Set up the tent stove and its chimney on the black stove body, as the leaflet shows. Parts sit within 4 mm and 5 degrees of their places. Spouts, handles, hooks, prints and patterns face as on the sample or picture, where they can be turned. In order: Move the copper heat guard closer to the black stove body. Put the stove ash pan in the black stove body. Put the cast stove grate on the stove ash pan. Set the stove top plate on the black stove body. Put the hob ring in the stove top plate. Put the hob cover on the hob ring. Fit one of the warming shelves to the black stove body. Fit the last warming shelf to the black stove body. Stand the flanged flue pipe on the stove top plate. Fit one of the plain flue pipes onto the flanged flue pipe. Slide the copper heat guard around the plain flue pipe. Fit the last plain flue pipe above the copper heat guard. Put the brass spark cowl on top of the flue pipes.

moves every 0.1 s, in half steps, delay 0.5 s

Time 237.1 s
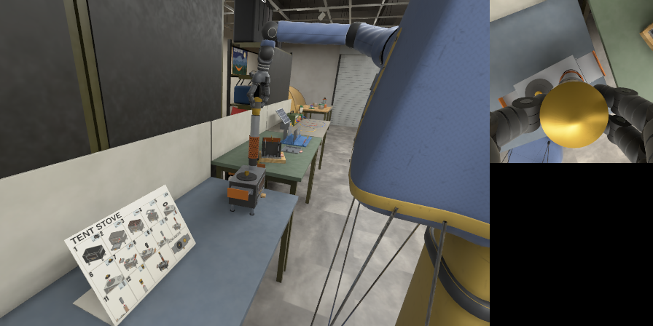C520 R519536588489599512572500569038t500469676i515530678m485530678e636445576

R502510496
R502512496
R502512496
R500512496
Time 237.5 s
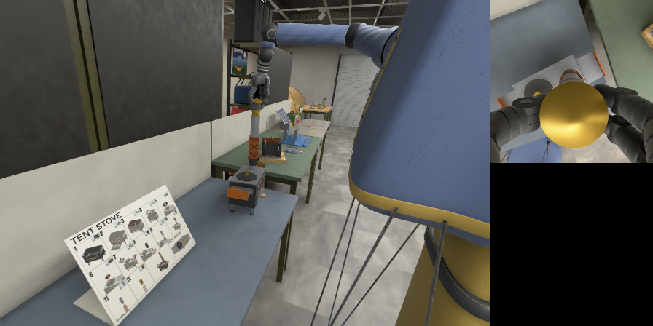C520 R519538588489599512572500570038t500469676i515530678m485530678e636446576

R500512496
R502512496
R502508496
hold
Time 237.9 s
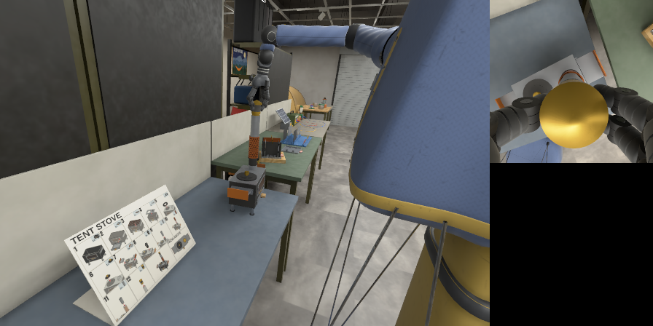C520 R519540588489599512572500570038t500469676i515530678m485530678e636447576

R502506496
hold
hold
R500496498
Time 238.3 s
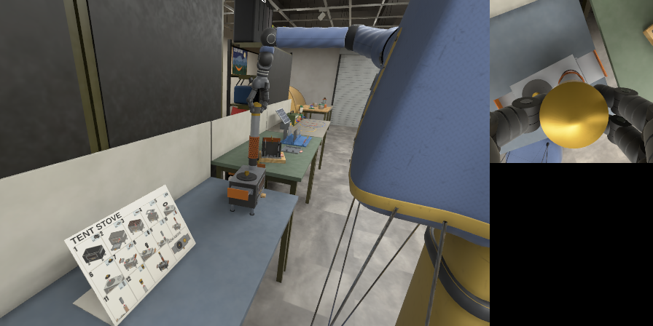C520 R519542588489599512572500570038t500469676i515530678m485530677e636447577

hold
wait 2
R502498494
R502496496
hold
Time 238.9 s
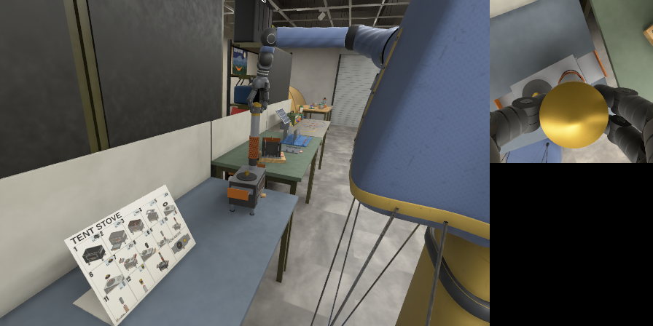C520 R519542589489599512572500570038t500469676i515530678m485530677e635447577

hold
hold
Rt500516496i500487497m500487497
Rt500503500i500498500m500498500
Rt500499500i500501500m500501500
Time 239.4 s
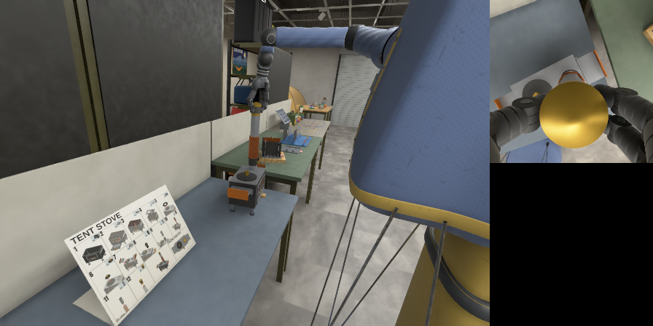C520 R519542589489599512572500570038t500469676i515530678m485530677e636447577

Rt500498500i500502500m500502500
Rt500497500i500503500m500503500
Rt500494500i500507500m500506500
Rt500485500i500514500m500514500
Rt500488500m500512500
Ri500508500
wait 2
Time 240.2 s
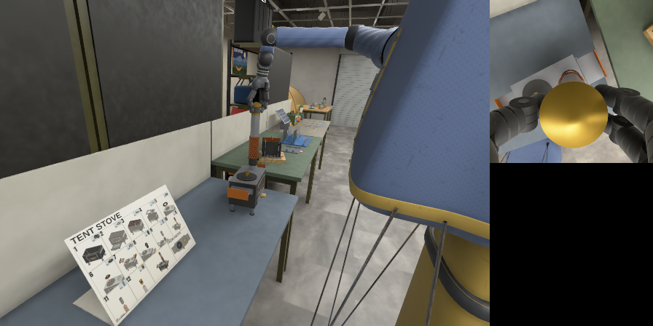C520 R519542589489599512572500570047t500465676i515534678m485534678e636447577

hold
R500494496
R502486494
R505472492
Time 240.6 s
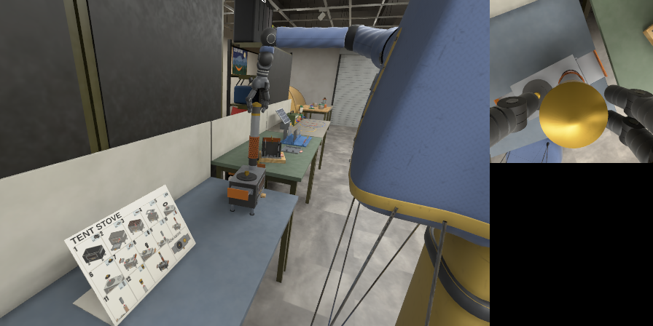C520 R519542589489599512572500570070t500453676i515545678m485546678e636447577

R507450492
R507430490e506480494
R507418490e505458488
R505412490e503438482
R505410490e502426476
R505410490e504428474
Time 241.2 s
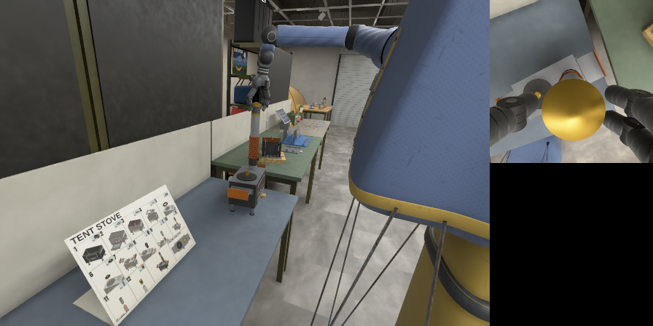C520 R519537588488599512572500570070t500453676i515545678m485546678e637446576

R505424492e502444478
R504446494e499464486
R502472496e499480492
hold
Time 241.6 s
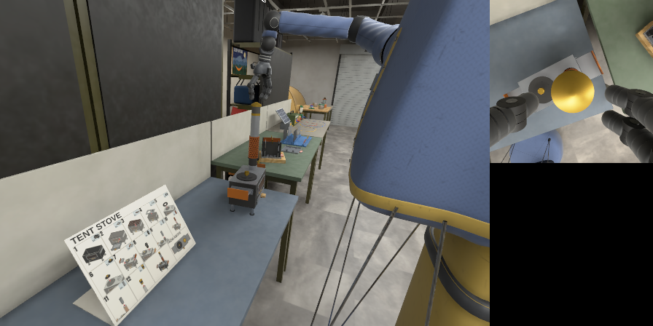C520 R520520587488599512572500570070t500453676i515545678m485546678e638435573

hold
R502496496
hold
hold
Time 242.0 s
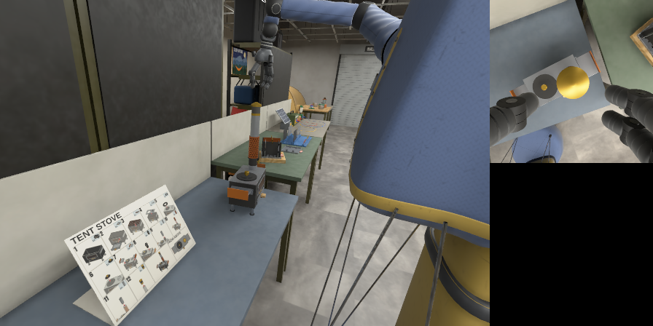C520 R521509586489599512572500570070t500453676i515545678m485546678e638425569

hold
R500496494
hold
hold
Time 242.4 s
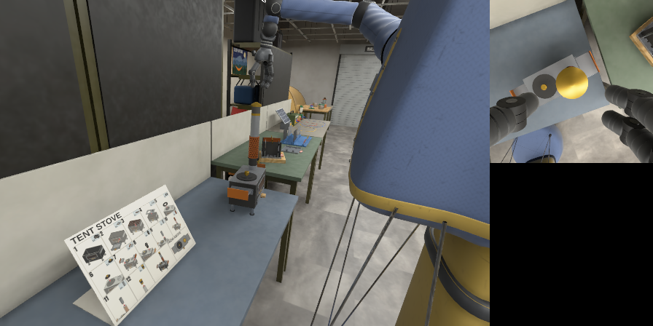C520 R521509587489599512572500570070t500453676i515545678m485546678e638425569

hold
hold
hold
hold
hold
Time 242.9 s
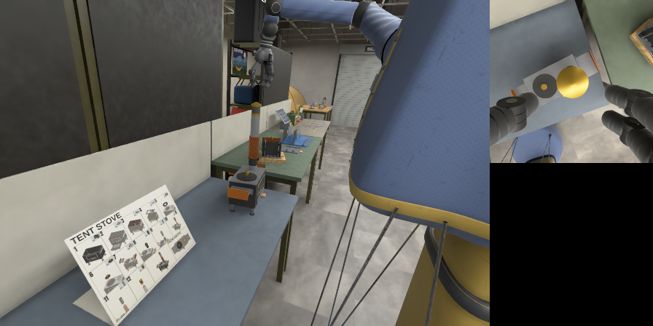C520 R521508586489599512572500570070t500453676i515545678m485546678e638425569

hold
hold
hold
hold
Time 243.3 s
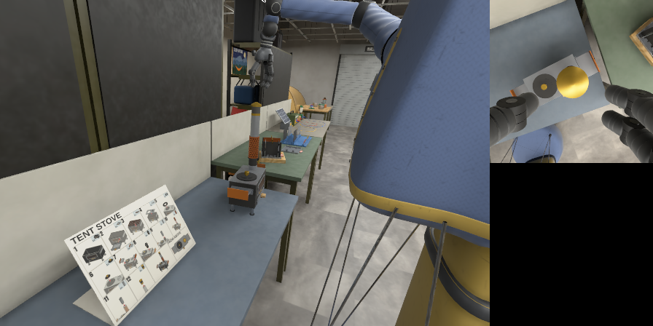C520 R521508586489599512572500570070t500453676i515545678m485546678e638425569

hold
hold
hold
hold
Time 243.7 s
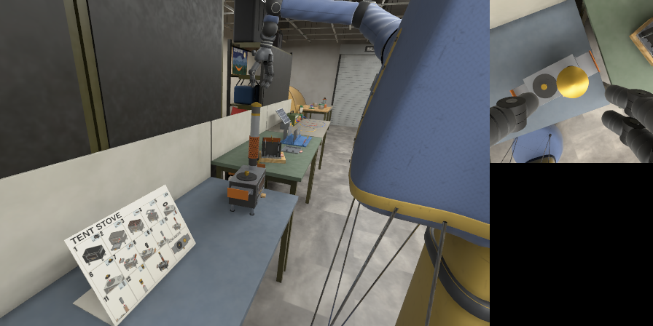C520 R521508586489599512572500570070t500453676i515545678m485546678e638425569

done
